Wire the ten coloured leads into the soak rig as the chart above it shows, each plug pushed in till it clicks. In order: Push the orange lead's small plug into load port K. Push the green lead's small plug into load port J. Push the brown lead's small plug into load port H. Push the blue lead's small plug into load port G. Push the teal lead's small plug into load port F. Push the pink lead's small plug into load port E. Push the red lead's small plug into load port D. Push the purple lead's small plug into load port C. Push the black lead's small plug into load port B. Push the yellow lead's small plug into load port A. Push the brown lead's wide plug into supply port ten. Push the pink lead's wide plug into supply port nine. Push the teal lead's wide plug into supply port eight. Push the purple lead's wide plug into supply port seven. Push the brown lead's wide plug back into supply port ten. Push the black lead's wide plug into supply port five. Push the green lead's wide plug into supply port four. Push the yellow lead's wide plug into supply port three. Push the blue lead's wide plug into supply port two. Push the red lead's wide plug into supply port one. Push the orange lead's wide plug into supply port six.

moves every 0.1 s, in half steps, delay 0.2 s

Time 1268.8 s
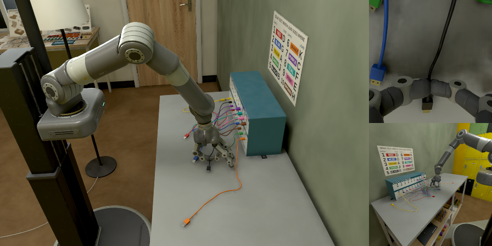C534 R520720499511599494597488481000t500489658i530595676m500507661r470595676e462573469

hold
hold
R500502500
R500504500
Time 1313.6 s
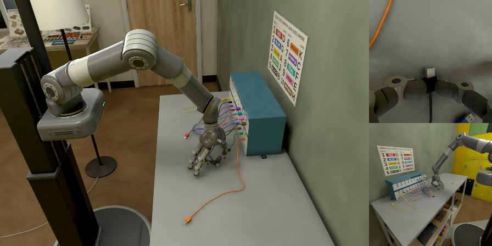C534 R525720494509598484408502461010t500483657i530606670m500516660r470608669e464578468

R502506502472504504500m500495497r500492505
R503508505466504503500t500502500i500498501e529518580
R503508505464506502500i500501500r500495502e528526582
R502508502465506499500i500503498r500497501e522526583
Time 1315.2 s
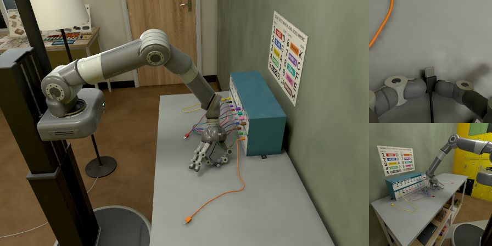C534 R526722494503586449406485469010t500482658i530604672m500516660r470606671e472586494

R498504500t500503499i500499500m500494497r500498501
R498498500i500496502r500494503
R498486500i500494503r500492504
R498472500i500494503r500492504
R500460500i500495503r500493503
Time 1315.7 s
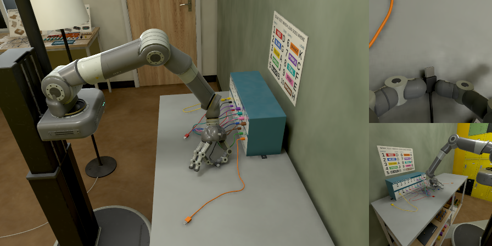C534 R525721494503586449406485469010t500482658i530603672m500516660r470605671e472585494

R500452500
R500456500
R500476500
Ri500498501r500499501
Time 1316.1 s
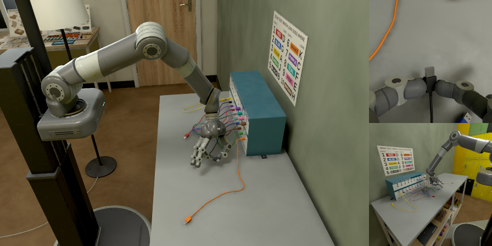C534 R525713494505586449406487469010t500482658i530597675m500516660r470596675e469578493

hold
hold
R498476498498498500500
R496450501498496500500
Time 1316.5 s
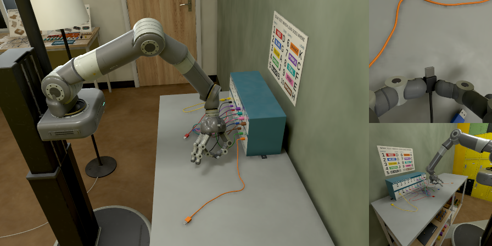C534 R525710494505586449406487469010t500482658i530595676m500516660r470595676e468576493

R497428505498492502500e476454493
R498416509497490503500e472450494
R502408518495486503500e466446503
R502402530493480504500e464448514
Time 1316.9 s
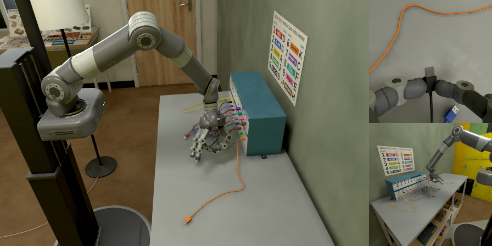C534 R525700494506585448407486466010t500482658i530595676m500516660r470595676e464569493

R506406548491476504500e468456521
R509416561489472504500
R513434577489470504500
R512452594488468503500
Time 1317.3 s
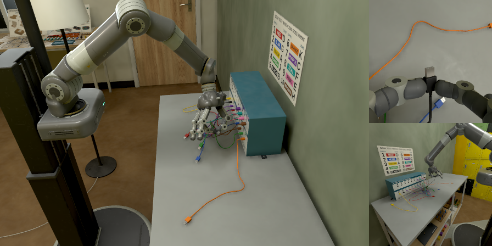C534 R526679501513583445414482453010t500482658i530595676m500516660r470595676e456558495

R512470602488466501500
R511484606490466500500
R511496606490468500500e511520549
R513502606489470498500e515528550
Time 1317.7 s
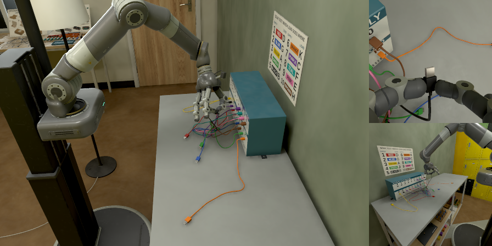C534 R529667520525578443428475435010t500482658i530595676m500516660r470595676e454555505

R515510605491472496500
R516516605491472496500
R518522601491474496500
R523530595491476496500
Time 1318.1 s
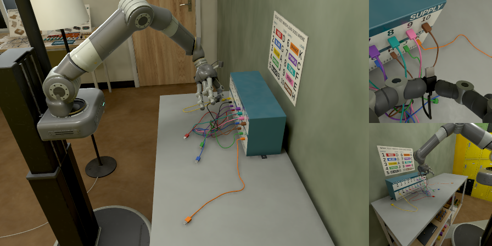C534 R532668544538574445445470422010t500482658i530595676m500516660r470595676e457561517

R528540582491480498500e520566555
R534546564492486500500
R536548541494492499500
R534546523496496499500
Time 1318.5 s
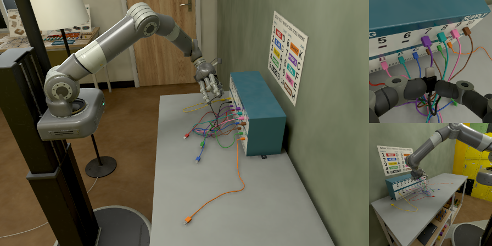C534 R537674565549569446459464416010t500483658i530595676m500516660r470595676e460573531

R529538512
R526530505
R514516499
R504504499502498500500
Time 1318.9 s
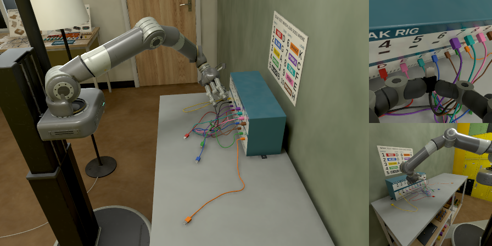C534 R544684573550567445462460417010t500483658i530595676m500516660r470595676e463587539

hold
hold
R512504497500498502500
R524506497501498506500t500502499i500501499r500501500
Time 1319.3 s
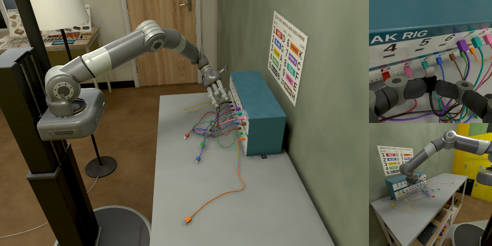C534 R546686573551567446462461416010t500483658i530595676m500516660r470595676e464589539

R526506498i500503498m500495498r500503499
R522506499500498502500i500505498r500504498
R515504501500498502500i500505498r500504498
R510500500500500502500i500504498r500504498
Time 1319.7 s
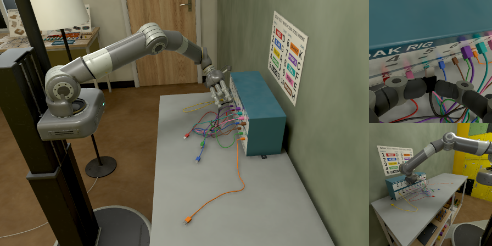C534 R550687572549569447464460416010t500483658i530595676m500516660r470596676e465592539

R506502499i500503498r500504498
Ri500503498
Rm500496497r500503498
hold
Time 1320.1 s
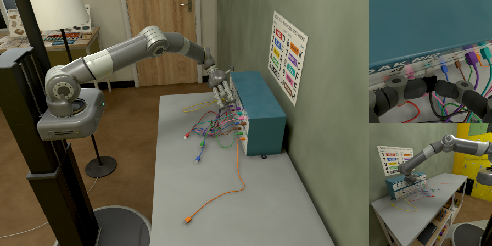C534 R553687572549570447465460415010t500483658i530601673m500516660r470601673e465595539

Ri500502499r500502499
hold
R500500502500502502500
R502500502
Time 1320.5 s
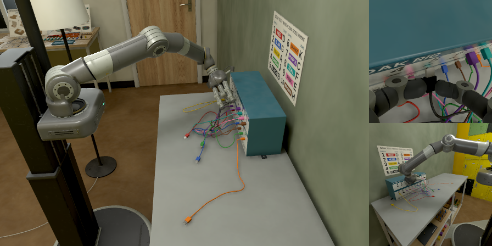C534 R553688572549569447465460415010t500483658i530603672m500516660r470604672e465595539

R504500501498502502500
R506498501498502502500
R504500501500502502500
hold
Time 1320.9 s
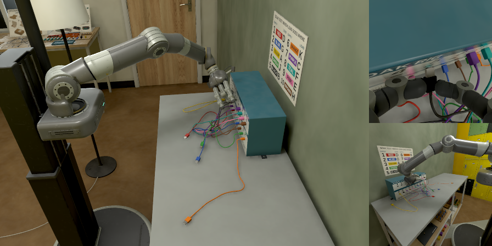C534 R553688573547570446465459416010t500483658i530604671m500516660r470604671e465597540

hold
R504500499497502503500
R504500501495502507500
R506498501498502511500
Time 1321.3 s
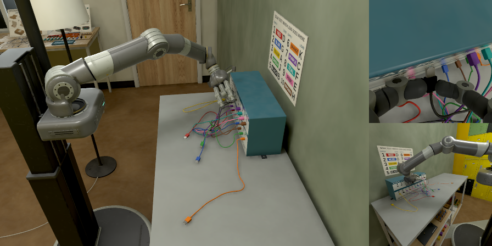C534 R553688573546570446465459416010t500483658i530604671m500516660r470604671e465597540

R506496499499502515500
hold
R506500499500500502500
Rt500499501r500501499
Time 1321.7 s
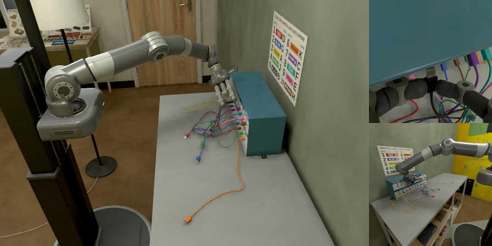C534 R553687573540573444468454417010t500484657i530604671m500517660r470604672e465602542

R504500499500502500500
hold
hold
hold
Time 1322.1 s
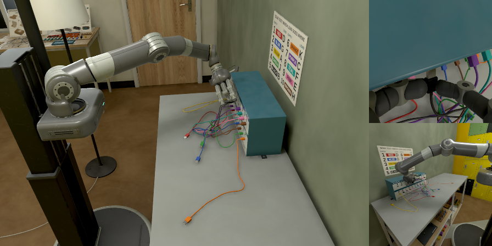C534 R554687573539574444469454417009t500484657i530604671m500517660r470605671e466602542

hold
R500500498499494496500
R497502495500484492500
R494504493501480485500i500502499
R494504493500480482500r500501500
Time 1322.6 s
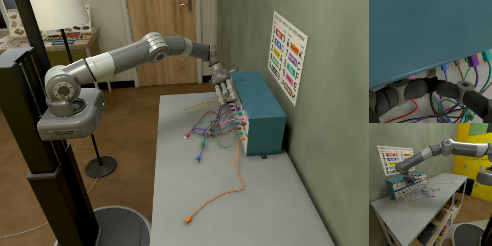C534 R554687573541573445470454417010t500483658i530604671m500516660r470605671e466600541

R496504499502488489500t500502499m500496498
R500500500502496498500
R502500498r500499500
hold
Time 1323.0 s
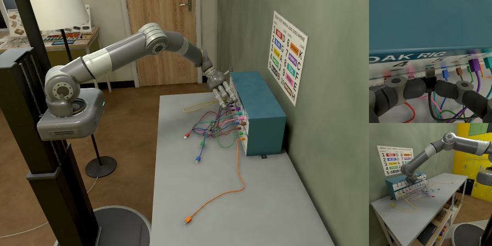C534 R553688572555568452477457413010t500482658i530606671m500515659r470607670e466591536

hold
hold
hold
hold
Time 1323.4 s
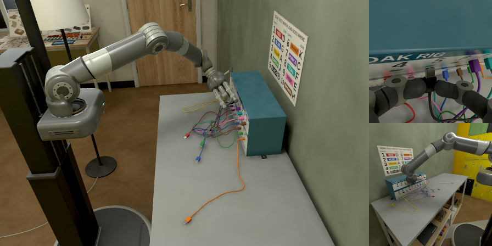C534 R553688572555568452477457413010t500482658i530606671m500516659r470605670e466591536

hold
R500500498507498503500
R501500496514494507500
R503498495512498508500
R502498498505502505500
R500502502
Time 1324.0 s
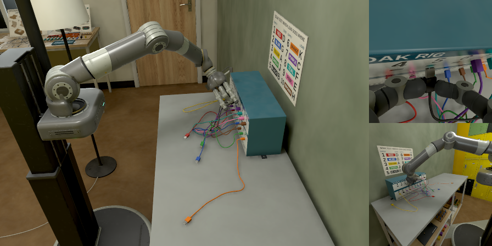C534 R553688572554572457480461410010t500482658i530606671m500516659r470605670e466588532

hold
hold
hold
hold
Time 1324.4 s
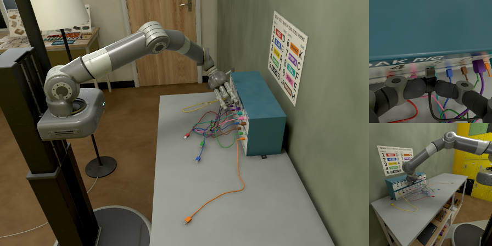C534 R553688572552574458480462409010t500482658i530606671m500516659r470605670e467588531

hold
hold
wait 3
R500502500502494489500
R500504498502488479500e497480488
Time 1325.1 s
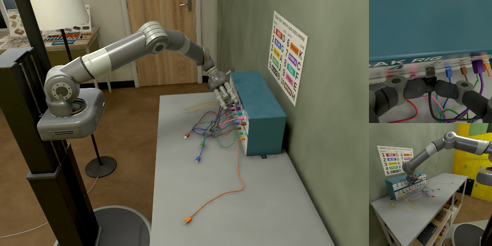C534 R553688572552574458480463409010t500482658i530606671m500516659r470605670e467588531

R497504497503488477500
R500502498504490479500
R500502500501494487500
hold
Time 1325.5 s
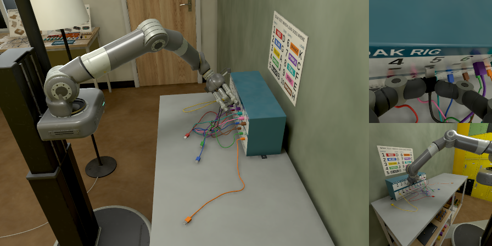C534 R554689571564567463482466408010t500482658i530606671m500516659r470605670e466585529

hold
hold
hold
hold
R500498498
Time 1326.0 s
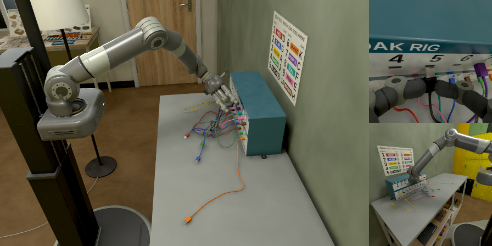C534 R554689572568564465482468407010t500482658i530606671m500516659r470605670e466584530

hold
Rt500502498i500499500m500497499r500500501
hold
hold
hold
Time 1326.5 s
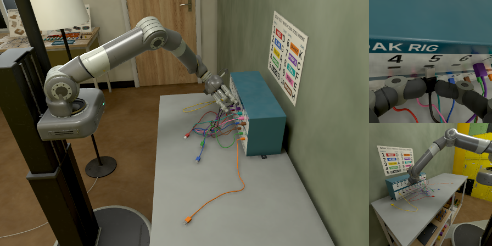C534 R554689571568564465482468407010t500482658i530605671m500516659r470606670e466584529

hold
hold
hold
R503498503492512500500
R503498505485522499500
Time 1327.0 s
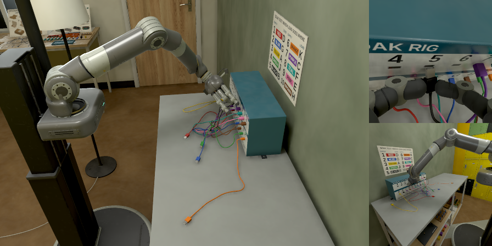C534 R554689571568564465482468407010t500483657i530605671m500516660r470606671e466584529

R502500508490518502500
R501500504497510503500
R502498498
R502498498
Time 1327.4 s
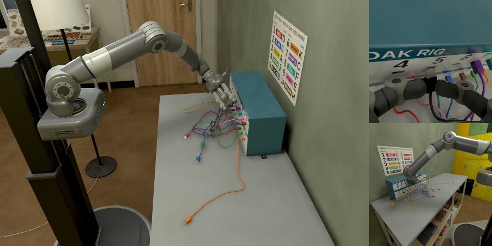C534 R554689572563562453472462412010t500483657i530605671m500516660r470606671e465590536

R502500502498500500500
hold
hold
hold
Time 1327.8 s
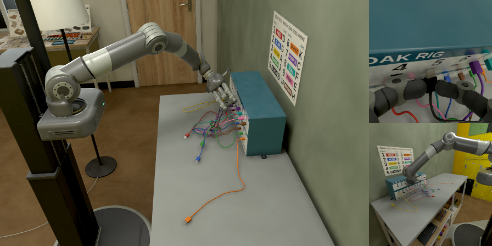C534 R555689572562562452471461413010t500483657i530605671m500516660r470606671e465591537

hold
hold
R498500500
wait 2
Rt500501501m500495498r500501499
hold
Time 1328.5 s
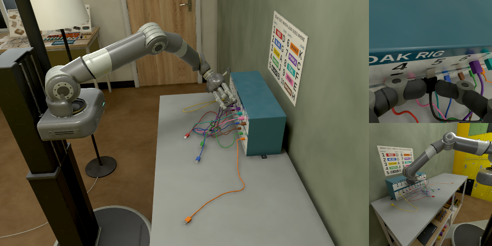C534 R554689572562562452471461413010t500483657i530605671m500516660r470606671e465591537

hold
Rt500501499r500499500
R500498500500498508500
R502496500500496520500i500502499m500497498r500501499
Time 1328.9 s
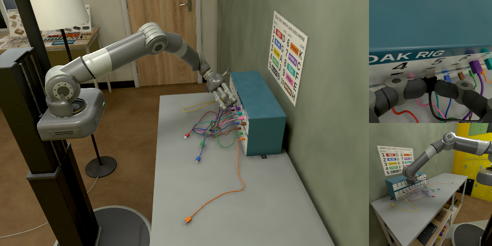C534 R554689572562562452471461413010t500482658i530605671m500516660r470606671e465591537

R502492500500498529500t500501500i500503499r500503498
R502492500499502531500i500504498r500504498
R502494502499506533500i500503498r500504498
R505494503499510533500i500503498
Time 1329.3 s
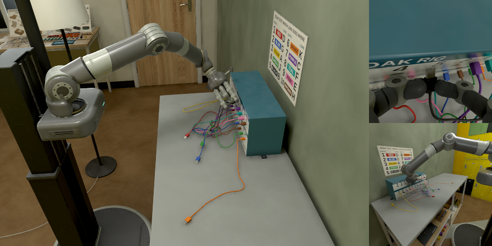C534 R554688572554569452478457412010t500483658i530607670m500516660r470606670e466592535

R502496502497510525500r500502499
R500498502i500502499
Ri500502499r500501499
R500498500500500500500r500501499
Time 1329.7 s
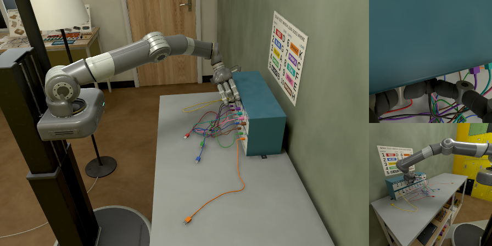C534 R554687572534579449483452414010t500482658i530610668m500516660r470611668e467601539

R500500500
hold
hold
R500498500498500502500
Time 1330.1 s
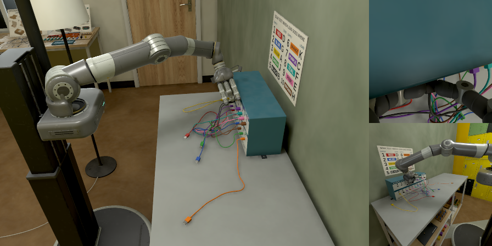C534 R554687572533579448483451414010t500482658i530612667m500516660r470612667e467602539

R500498500497500507500
R500498502496498509500
R500496502495496507500
R500496500495494507500
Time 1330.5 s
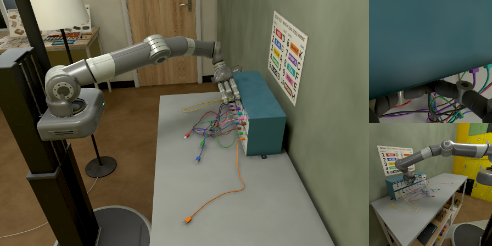C534 R554687572531579448484450415010t500482658i530612667m500516660r470612667e467604540

R500496500497494507500
R500496502
R500498502498498500500
hold
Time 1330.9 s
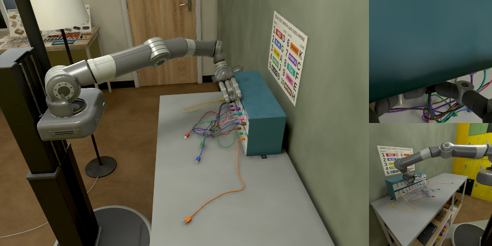C534 R554686572528579446491447416010t500482658i530612667m500516660r470612667e466607542

R500500500500500500500
R500498500
hold
hold
